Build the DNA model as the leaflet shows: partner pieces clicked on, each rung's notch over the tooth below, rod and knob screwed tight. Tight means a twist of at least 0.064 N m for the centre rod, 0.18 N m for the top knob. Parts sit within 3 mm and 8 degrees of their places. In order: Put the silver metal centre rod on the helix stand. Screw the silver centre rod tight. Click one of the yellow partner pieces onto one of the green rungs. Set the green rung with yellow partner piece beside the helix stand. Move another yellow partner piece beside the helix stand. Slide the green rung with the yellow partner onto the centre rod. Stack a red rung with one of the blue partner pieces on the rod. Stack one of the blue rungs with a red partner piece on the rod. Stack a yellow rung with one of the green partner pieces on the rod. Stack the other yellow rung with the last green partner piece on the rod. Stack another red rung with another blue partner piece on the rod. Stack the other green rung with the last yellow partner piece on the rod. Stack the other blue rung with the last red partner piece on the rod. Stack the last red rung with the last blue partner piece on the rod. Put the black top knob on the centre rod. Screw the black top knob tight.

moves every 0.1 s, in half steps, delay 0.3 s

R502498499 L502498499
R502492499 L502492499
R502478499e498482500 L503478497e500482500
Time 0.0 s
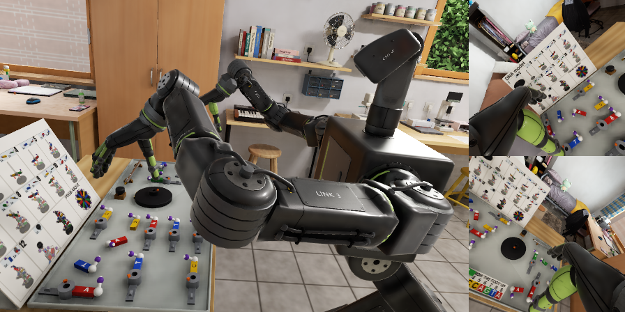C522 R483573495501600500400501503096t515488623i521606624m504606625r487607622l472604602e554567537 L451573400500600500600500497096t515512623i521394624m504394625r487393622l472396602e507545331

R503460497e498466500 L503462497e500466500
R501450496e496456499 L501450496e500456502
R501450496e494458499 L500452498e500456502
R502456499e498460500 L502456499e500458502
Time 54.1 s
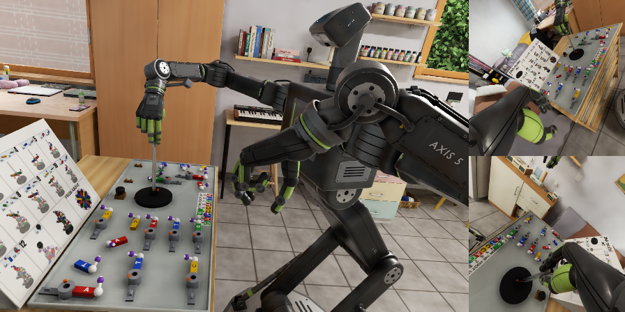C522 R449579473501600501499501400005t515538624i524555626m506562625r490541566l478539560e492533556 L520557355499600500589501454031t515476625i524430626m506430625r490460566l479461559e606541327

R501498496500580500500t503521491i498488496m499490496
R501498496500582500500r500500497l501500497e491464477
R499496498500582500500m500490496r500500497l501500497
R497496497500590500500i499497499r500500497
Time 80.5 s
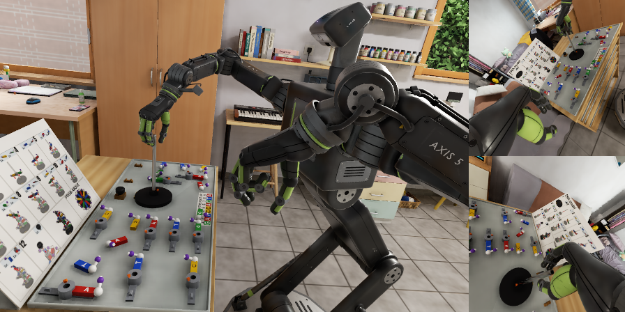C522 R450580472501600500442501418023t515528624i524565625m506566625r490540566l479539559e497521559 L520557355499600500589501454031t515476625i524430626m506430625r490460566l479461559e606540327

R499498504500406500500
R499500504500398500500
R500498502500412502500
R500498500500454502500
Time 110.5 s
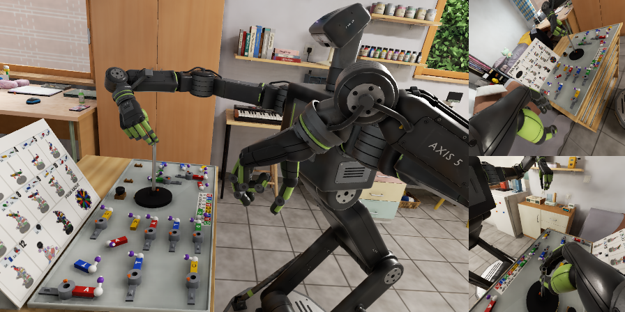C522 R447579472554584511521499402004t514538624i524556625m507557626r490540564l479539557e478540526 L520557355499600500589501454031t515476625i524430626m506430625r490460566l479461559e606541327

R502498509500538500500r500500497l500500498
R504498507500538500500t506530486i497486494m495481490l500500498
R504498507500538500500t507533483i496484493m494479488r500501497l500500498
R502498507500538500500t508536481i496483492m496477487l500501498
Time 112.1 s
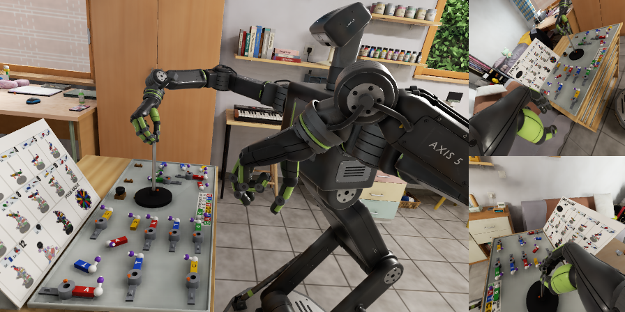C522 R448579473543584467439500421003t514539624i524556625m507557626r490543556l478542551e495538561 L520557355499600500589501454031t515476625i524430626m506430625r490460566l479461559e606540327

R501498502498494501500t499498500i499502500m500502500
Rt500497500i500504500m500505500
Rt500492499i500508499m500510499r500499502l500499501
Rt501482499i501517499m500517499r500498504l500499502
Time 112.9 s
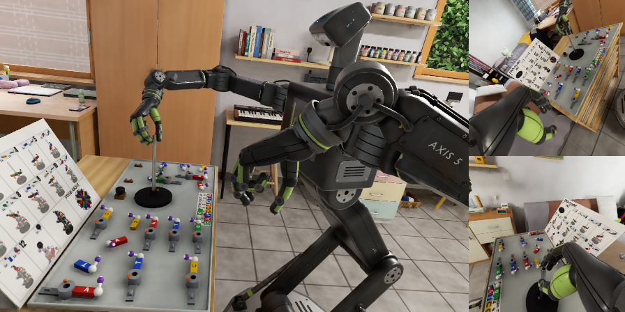C522 R448579473544583467441498419031t514525624i525570625m507571625r490541558l478541552e495539561 L519557355499600500589501454031t515476625i524430626m506430625r490460566l479461559e606540327

R504498499502504499500t500506501i500494500
R505498497504506499500i500494500m500495500r500500502l500500502
Rt500504500i500495500m500495500
Rt500505500i500494500m500495500
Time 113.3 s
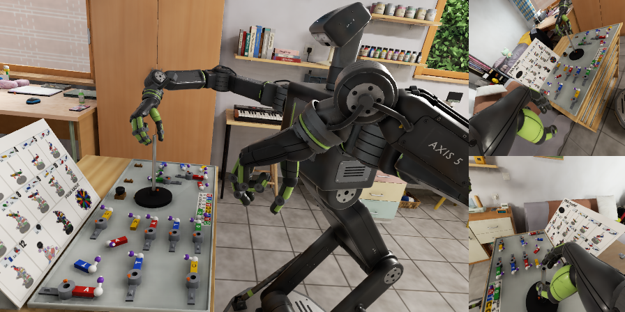C522 R448579473544583467441499419032t515524624i524571626m507571625r490540565l479539559e495539561 L519557355499600500589501454031t515476625i524430626m506430625r490460566l479461559e606540327

Rt500505500i500494500m500495500
R501498502t500504500i500494500m500495500
Rt500505500i500494500m500495500
Rt500505500i500494500m500495500
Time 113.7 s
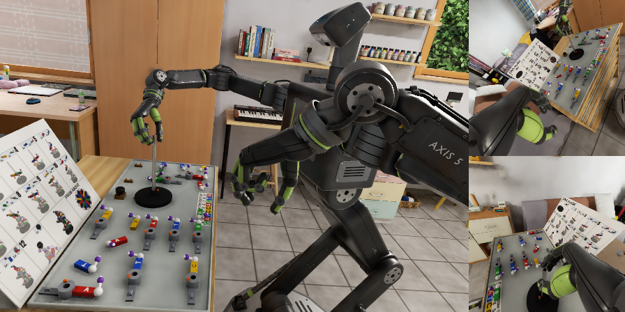C522 R448579472543584467439500421020t515529625i524564626m507565625r490540566l479539560e495538561 L520557355499600500589501454031t515476625i524430626m506430625r490460566l479461559e606540327

Rt500505500i500494500m500495500
R503498503500506500500t500505500i500493500m500495500
R503498503500520500500t500506498i499496498m499497498
R505498503500532500500t502520492i497490495m499491495r500500498l500500498
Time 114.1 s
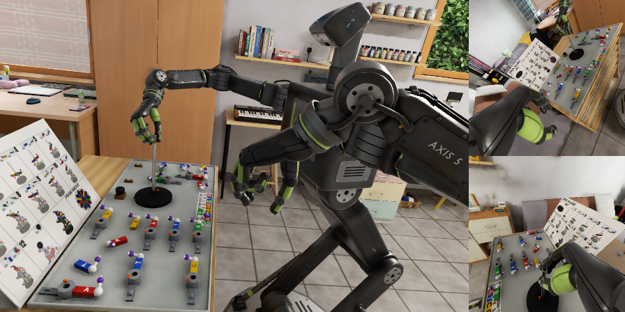C522 R448579472544584467439500420008t515535625i524557626m507559626r490540566l479539560e495538561 L519557355499600500589501454031t515476625i524430626m506430625r490460566l479461559e606540327

R507498506500536500500t504533483i496484491m499485491r500500497l501500497e528486528
R505498505500536500500t506537480i496482491m499482490r500500497e525482523
R503498503500536500500t506535481r500500497l501501497
R503498503500536500500t506534482r500500497
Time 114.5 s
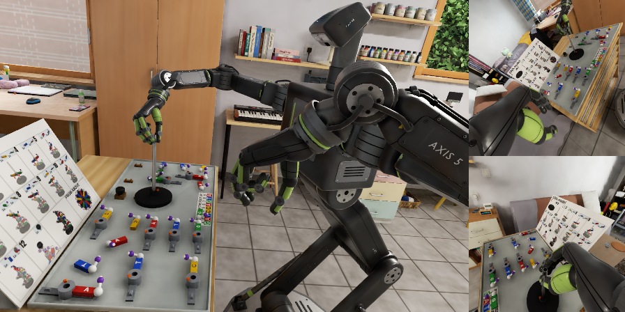C522 R448580472538584460427501432003t515538624i524554625m506557625r490540565l479539559e498538564 L520557355499600500589501454031t515476625i524430626m506430625r490460566l479461559e606540327

R505500505498536500500t508534481i501480490r500500497l500500498
R505502505499534498500r500500497l500500498
R504500507500534498500
R504500507500536498500t506535481i499482492r500501497l500501498
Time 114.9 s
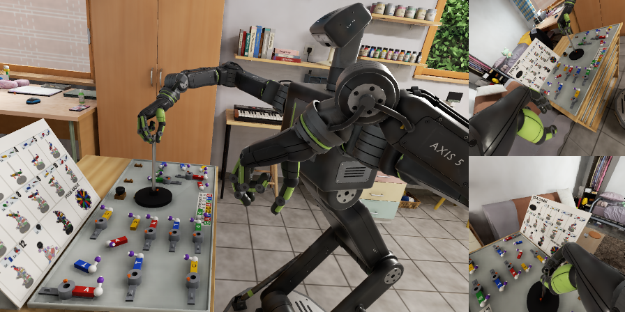C522 R449579472525584452411500454003t513538624i517555625m502556624r490540561l479540555e503534568 L520557355499600500589501454031t515476625i524430626m506430625r490460566l479461559e606541327

R507500506500536498500
R507500506500536498500
R505500505500538498500t505534481r499501499l500501498
R505500503500538498500
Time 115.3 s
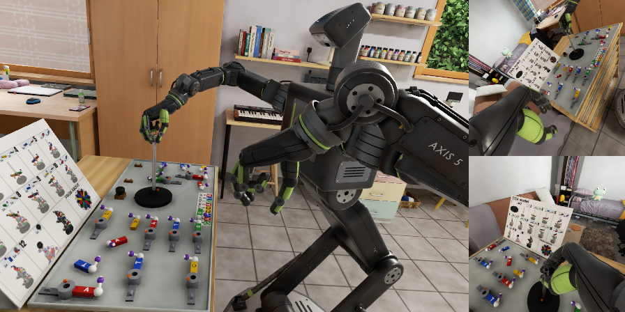C522 R449579472512584446402500479002t514538624i521554625m503557624r490540558l479540553e505534570 L519557355499600500589501454031t515476625i524430626m506430625r490460566l479461559e606541327

R505500503502536499500e482488481
R505500503500536498500r500501499
R505500503500536498500
R503500503500528500500
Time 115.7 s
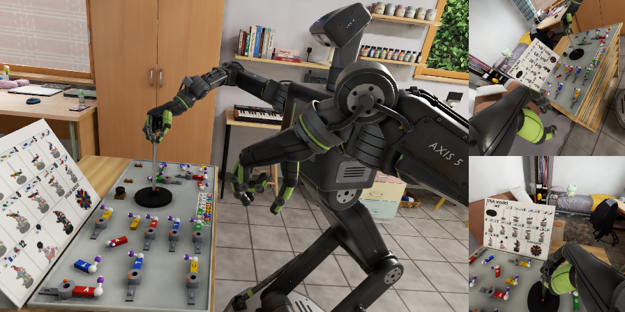C522 R449579472497584446400500507002t514538623i521553625m503557624r490541557l478541551e504533569 L520557355499600500589501454031t515476625i524430626m506430625r490460566l479461559e606541327

R503500503498514500500
hold
hold
R503500505500496500500t503528487i499485493m502484492r500501500
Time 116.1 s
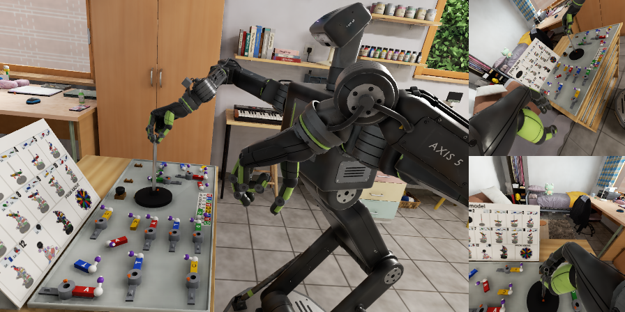C522 R449580472484584448404500529001t514538623i521553625m503557624r490542556l478541551e500531565 L519557355499600500589501454031t515476625i524430626m506430625r490460566l479461559e606541327

R501500504501494502500t501511496i500495498m501494498
Rt500499500i499502500m501501500r500499500
R503500505500498500500t500497500i498505501m501504500r500499500
Rt499495500i499505500m500505500
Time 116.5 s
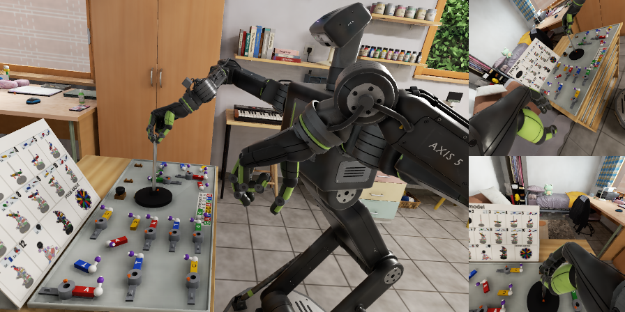C522 R449580472484584448404499528000t513538623i523551624m500556624r490543556l478541551e499531564 L520557355499600500589501454031t515476625i524430626m506430625r490460566l479461559e606541327

R501498504t500486500i500515500m500515501r500498502l501498502
Rt501488500i501516499m503512501r500499506l500498505
Rm503506500l500499504
Rt501498500i501503500m503500500r500500504l500501504
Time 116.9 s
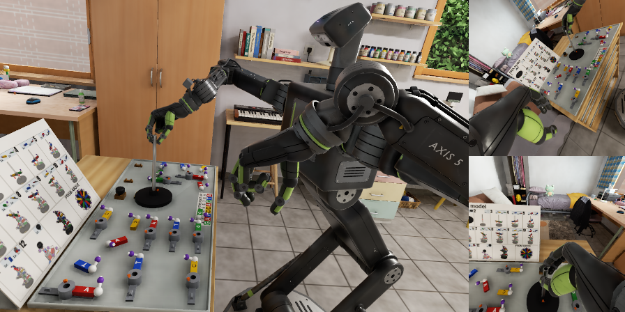C522 R449580472484584448404499527011t514534624i522559626m502561624r490542556l478541551e500531565 L519557355499600500589501454031t515476625i524430626m506430625r490460566l479461559e606541327

Ri501498501m502499500r500500502l501500504
Rt500500501r500500502l501499504
Rr500500502
Rr500500502
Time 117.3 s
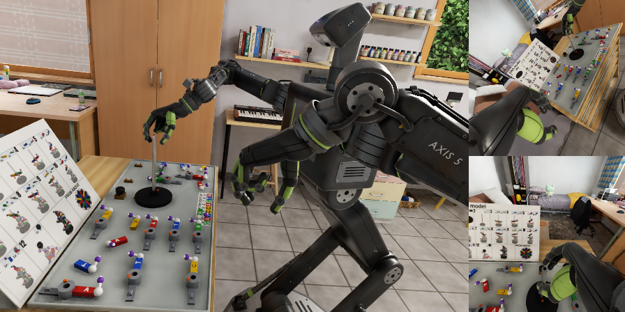C522 R449580473484584448404499527032t515524624i523572625m505570625r490540562l478540556e500531565 L520557355499600500589501454031t515476625i524430626m506430625r490460566l479461559e606541327

R502498500r500500502
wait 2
R498500501501468496500
R493500502499438494500e535504533
R492496506497436497500
R493494504498444500500
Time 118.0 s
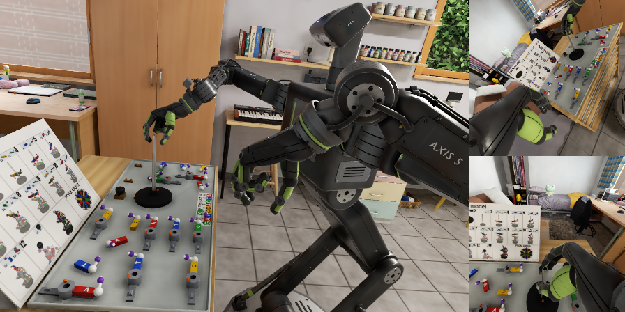C522 R449580472484584448404499527031t515524625i523570626m506570625r490540566l479539559e500531565 L520557355499600500589501454031t515476625i524430626m506430625r490460566l479461559e606541327

R493496502500448502500
R494496501498448501500
R494498501498448500500
R496498499500448500500e476522482
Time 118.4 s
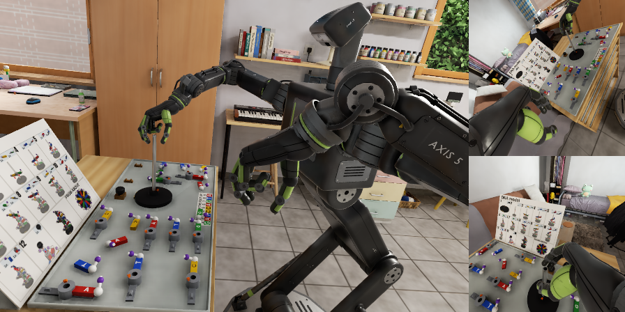C522 R449580472511584447402502483031t515524625i523570626m506570625r490540566l479539559e505532570 L520557355499600500589501454031t515476625i524430626m506430625r490460566l479461559e606540327

R497498497500440502500e464534471
R497500497500426502500
R497498495498418500500
R496496493498416500500
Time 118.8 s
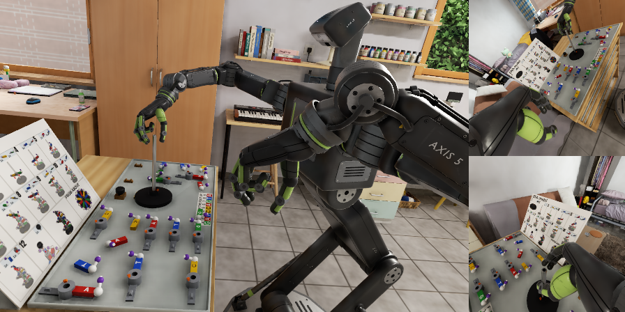C522 R448579472531584455416502447031t515524625i523570626m506570625r490540566l479539559e502535567 L520557355499600500589501454031t515476625i524430626m506430625r490460566l479461559e606541327

R498496493498434501500
R503498497500468502500
hold
hold
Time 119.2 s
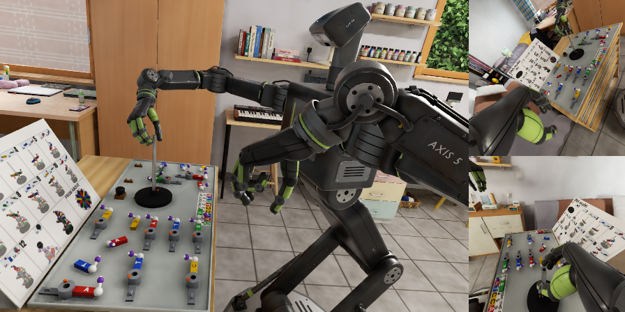C522 R448579472551583478460501408031t515524625i523570626m506570625r490540566l479539559e489540553 L519557355499600500589501454031t515476625i524430626m506430625r490460566l479461559e606541327

R501498504
Rt500506500i500494500m500495500
hold
Rt500506500i500494500m500495500
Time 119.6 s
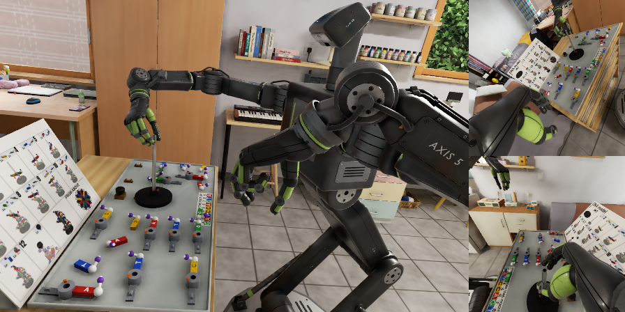C522 R448579472553583485473500404031t515524625i523570626m506570625r490540566l479539559e486541548 L520557355499600500589501454031t515476625i524430626m506430625r490460566l479461559e606541327

Rt500505500i500494500m500495500
Rt500505500i500494500m500495500
Rt500505500i500493500m500495500
Rt500505500i500493500m500495500
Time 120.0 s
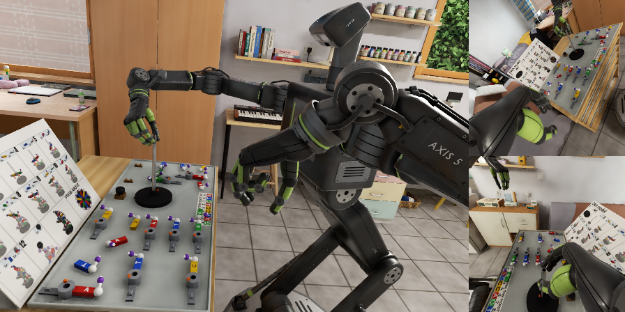C522 R448579472553583485473500404020t515529625i523564626m506565625r490540566l479539559e486541548 L519557355499600500589501454031t515476625i524430626m506430625r490460566l479461559e606541327

Rt500505500i500493500m500495500
Rt500501499i500497499m500495500
Rt500500499m500495500
R501498502500508500500t501511496i499492497m500497498
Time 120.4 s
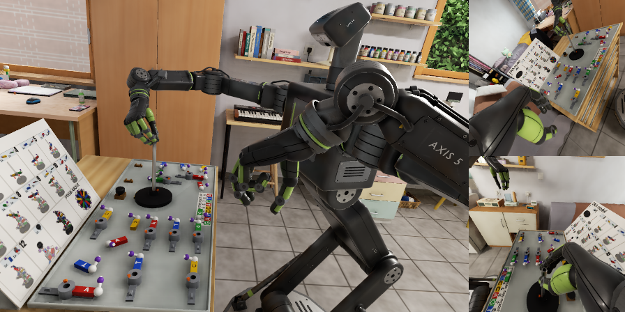C522 R448579472553583485473500404008t515535625i524557626m506559625r490540566l479539559e486541548 L520557355499600500589501454031t515476625i524430626m506430625r490460566l479461559e606541327

R503498505500524500500t503527490i497486495m500491494r500500497l500500498
R504498507500534500500t504532487i496484494m499489493
R505498505500538500500r500500497l501500497
R503498505500538500500i495484493m499486492r500500497l501501497
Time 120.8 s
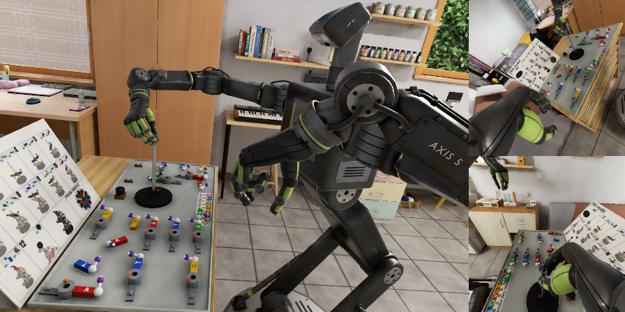C522 R448579472553583485472500404006t515534625i524555626m506555626r490540566l479539559e487541549 L519557355499600500589501454031t515476625i524430626m506430625r490460566l479461559e606541327

R503498505498538500500t505529487r500500497e532490539
R503498505498538500500t506530486i495484493m499485492r500500497l500500498
R505498503500538500500t506531486r500500497l500500498
R505498503500538500500t506532485i495483492l500500498
